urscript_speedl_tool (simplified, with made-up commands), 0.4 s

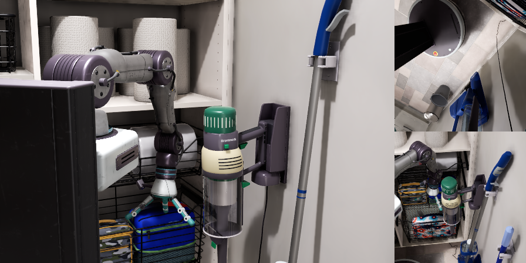R -96 511 1197, -8 98 -20, 89 16 43, 119, tips 0 -99 101, 86 50 101, -87 50 100. Camera 658, 0 20 98, 100 -1 0

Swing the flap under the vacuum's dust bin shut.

speedl(in_tool([-0.005, 0.135, 0.065, 0.16, -0.07, 0.37]), a=5)
rq_move(0)
set_thumb([0.000, 0.000, 0.000])
set_index([0.000, 0.000, 0.000])
set_middle([0.000, 0.000, 0.000])
